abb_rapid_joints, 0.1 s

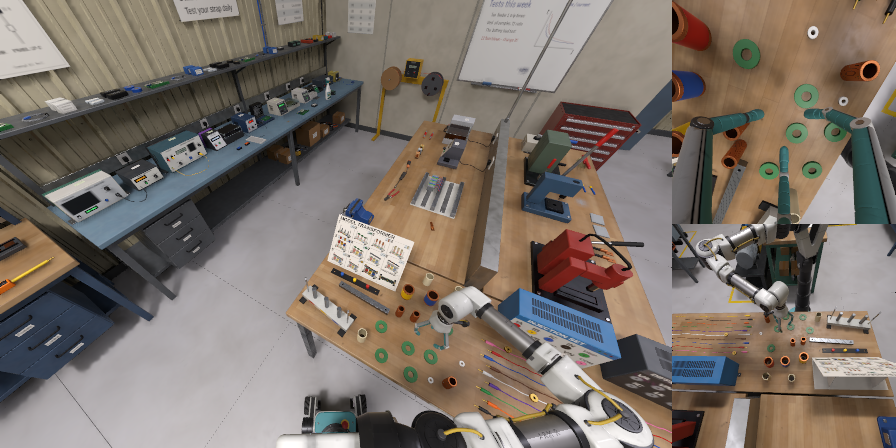R joints 63 89 -77 114 -97 78 67, 356 -409 115, 0 0 -100, -77 64 0, 70, tips 0 -41 200, 36 21 200, -36 21 200. Torso joints 490. Base. Camera 54 -14 1136, 68 -1 -73, -2 -100 -1
MoveAbsJ [63.3,88.6,-77.0,114.4,-97.0,78.0,66.6], vmax, fine, tool0;
g_MoveTo 69.8;
Set_thumb [0.0,-41.2,199.8];
Set_index [35.8,20.8,199.8];
Set_middle [-35.7,20.7,199.8];
Set_torso [490.3];
Set_base [0.0,0.0,0.0];

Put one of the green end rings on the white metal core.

MoveAbsJ [60.0,84.3,-79.0,118.9,-102.2,74.9,75.5], vmax, fine, tool0;
g_MoveTo 70.2;
Set_thumb [0.0,-41.4,199.8];
Set_index [36.0,20.8,199.8];
Set_middle [-36.0,20.8,199.8];
Set_base [0.0,0.1,0.0];
